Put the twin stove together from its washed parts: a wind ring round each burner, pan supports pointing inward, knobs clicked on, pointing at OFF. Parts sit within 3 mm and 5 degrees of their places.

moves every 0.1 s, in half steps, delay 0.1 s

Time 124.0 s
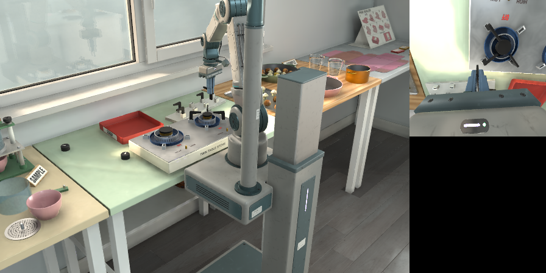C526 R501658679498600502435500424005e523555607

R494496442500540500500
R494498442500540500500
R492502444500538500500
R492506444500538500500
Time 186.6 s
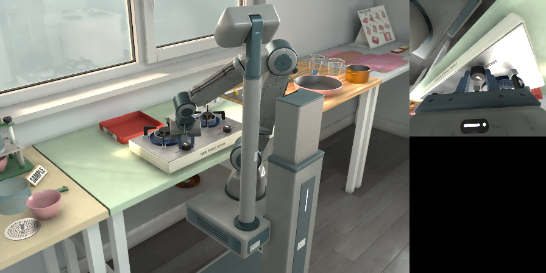C526 R476682597497591541400501491034e557589572

hold
R501498498498500499512
hold
hold
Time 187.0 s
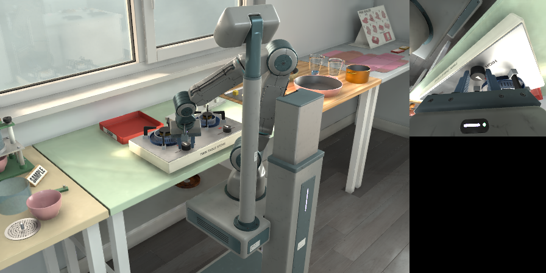C526 R477682597497591540400501491046e557589572

hold
hold
hold
R500480500
R497460500
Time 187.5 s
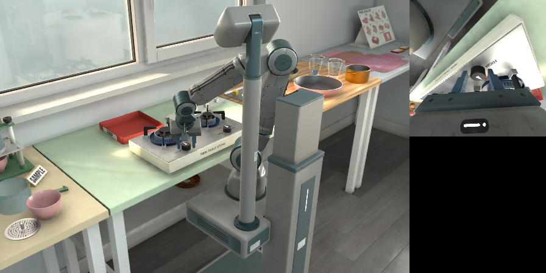C526 R477681597497592540400501491046e558590572

R490440500
R477428500
R458420499
R444418498500500500540
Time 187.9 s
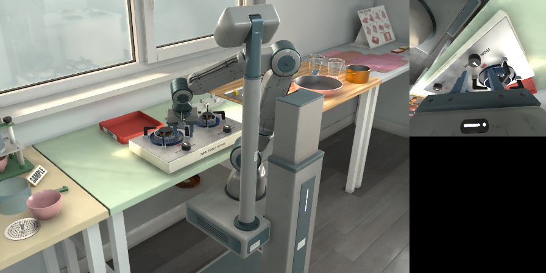C526 R472666596497592540400501491046e558590571

R434422498500500500540
R434428498500500500540
R446446499500500500524
R461464498
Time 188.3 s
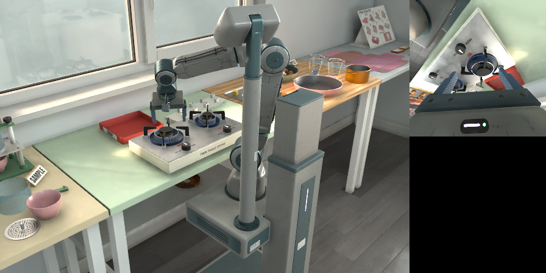C526 R461653596497592539400501491109e551588573

R481482498
hold
hold
hold
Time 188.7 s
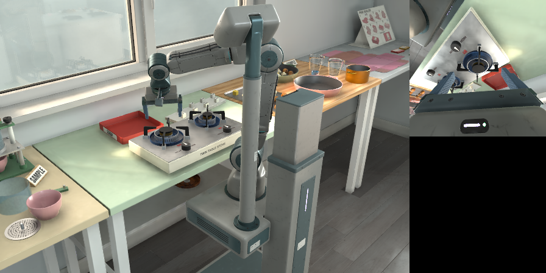C526 R457649596497592539400501491110e546587574

hold
hold
hold
hold
